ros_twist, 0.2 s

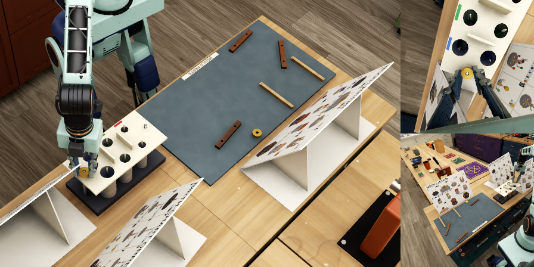R 501 -389 143, 0 0 -100, 72 70 0, 27. Base. Camera 1296 -801 1539, -41 42 -81, 62 78 9

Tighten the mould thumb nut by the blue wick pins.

twist: {linear: {x: 0.000, y: 0.000, z: 0.000}, angular: {x: 0.00, y: 0.00, z: -1.04}}
gripper: {position: 0.021}
cmd_vel: {linear: {x: 0.000, y: 0.000}, angular: {z: 0.00}}
